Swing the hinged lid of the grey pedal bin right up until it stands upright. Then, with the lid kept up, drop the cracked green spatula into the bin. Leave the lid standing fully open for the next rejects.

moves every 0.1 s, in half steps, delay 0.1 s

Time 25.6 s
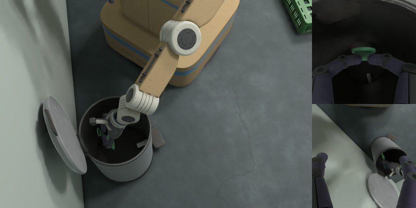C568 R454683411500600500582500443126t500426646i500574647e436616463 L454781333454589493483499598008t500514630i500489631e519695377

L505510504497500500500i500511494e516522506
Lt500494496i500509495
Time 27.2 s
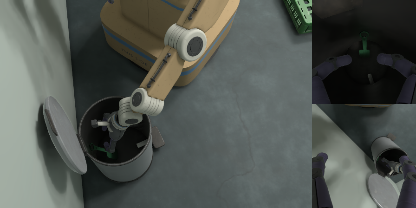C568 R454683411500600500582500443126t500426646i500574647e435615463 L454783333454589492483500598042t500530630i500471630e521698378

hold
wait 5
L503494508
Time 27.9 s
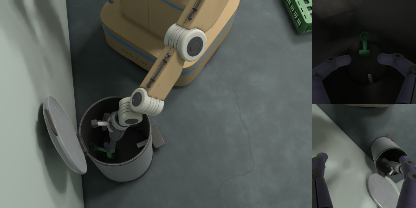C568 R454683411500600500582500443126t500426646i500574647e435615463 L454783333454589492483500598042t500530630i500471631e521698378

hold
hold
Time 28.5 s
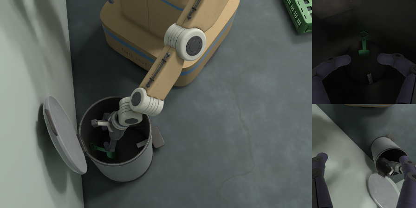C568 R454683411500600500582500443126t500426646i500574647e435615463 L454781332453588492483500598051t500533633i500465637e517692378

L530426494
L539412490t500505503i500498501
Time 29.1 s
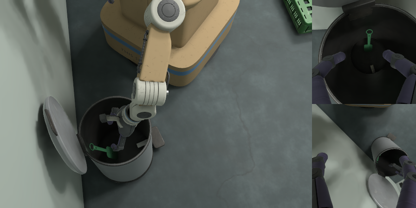C568 R454683411500600500582500443126t500426646i500574647e435615463 L467756329453588491482500598066t500542643i500459643e505669383

L573424496e520440483
L580428495e530436479
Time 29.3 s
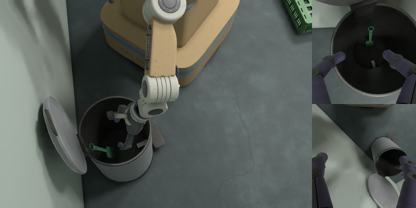C568 R454683411500600500582500443126t500426646i500574647e435615463 L475748328453588491482500598066t500542642i500459643e507662382

L581434497e540432474
L576444501e543438475
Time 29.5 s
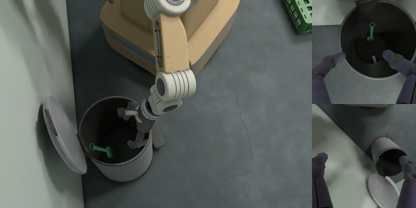C568 R454683411500600500582500443126t500426646i500574647e435615463 L483740327453588491482501598066t500542642i500459643e510654380

L570452502e546444478
L558464503e542452483
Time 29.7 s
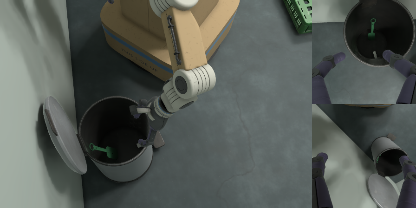C568 R454683411500600500582500443126t500426646i500574647e436615463 L491735326453588491482500598066t500542642i500459643e514648378

L544472503e536468485
L524486503e522486490
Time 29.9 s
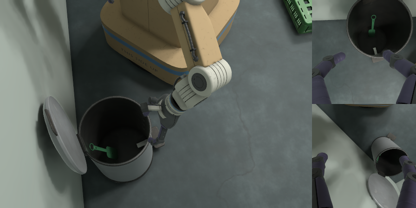C568 R454683411500600500582500443126t500426646i500574647e435615463 L497732326453588491482500598066t500542642i500459643e518643377

L508492501
hold
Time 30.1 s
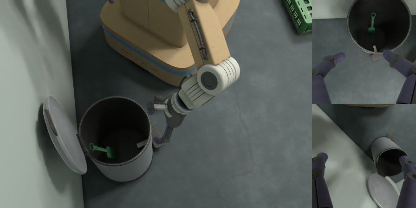C568 R454683411500600500582500443126t500426646i500574647e435615463 L499730326453588492482500598066t500542642i500459643e519642377

hold
hold
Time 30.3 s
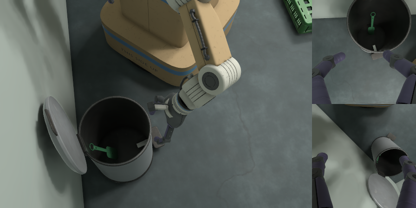C568 R454683411500600500582500443126t500426646i500574647e435615463 L499731326454588492483499598066t500542642i500459643e519642377

hold
hold
L501498502
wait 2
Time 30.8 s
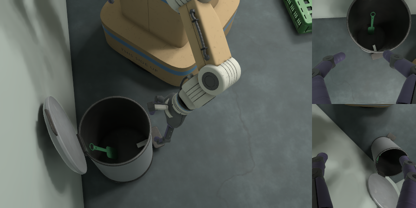C568 R454683411500600500582500443126t500426646i500574647e435615463 L499731326454588492483499598066t500542642i500459643e519642377

hold
hold
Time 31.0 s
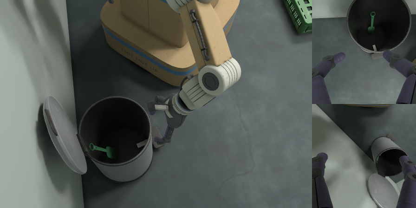C568 R454683411500600500582500443126t500426646i500574647e435615463 L499731326454588492483499598066t500542642i500459643e519642377

hold
hold
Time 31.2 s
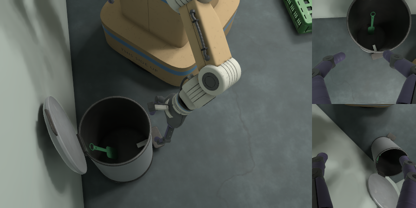C568 R454683411500600500582500443126t500426646i500574647e435615463 L499731326454588492483499598066t500542642i500459643e519642377

hold
hold
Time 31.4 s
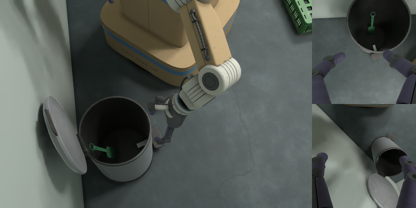C568 R454683411500600500582500443126t500426646i500574647e435615463 L499731326454588492483499598066t500542642i500459643e519642377

hold
hold
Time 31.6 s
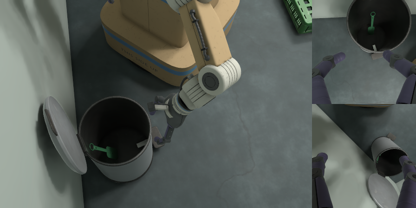C568 R454683411500600500582500443126t500426646i500574647e435615463 L499731326454588492483499598066t500542642i500459643e519642377

done
